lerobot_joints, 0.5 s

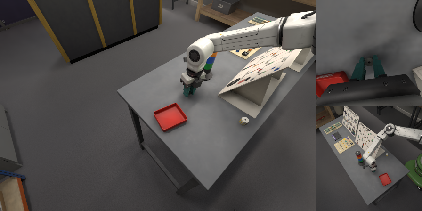R joints 66 89 -120 79 -85 60 22, 783 -239 23, 0 0 -100, -18 -98 0, 25. Torso joints 453. Base. Head -36 54. Camera 502 152 545, 48 -34 -81, -59 -81 0
{"j1.pos": 66.1, "j2.pos": 89.0, "j3.pos": -120.4, "j4.pos": 79.4, "j5.pos": -84.9, "j6.pos": 60.2, "j7.pos": 22.4, "grip.pos": 26, "t1.pos": 453.1, "forward.pos": 0.0, "left.pos": 0.0, "turn_left.pos": 0.0, "pan.pos": -35.9, "tilt.pos": 54.0}

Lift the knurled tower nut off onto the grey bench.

{"j1.pos": 65.9, "j2.pos": 88.4, "j3.pos": -120.7, "j4.pos": 78.9, "j5.pos": -85.1, "j6.pos": 59.8, "j7.pos": 22.7, "grip.pos": 44, "t1.pos": 453.1, "forward.pos": 0.1, "left.pos": 0.2, "turn_left.pos": 0.0, "pan.pos": -35.9, "tilt.pos": 54.0}
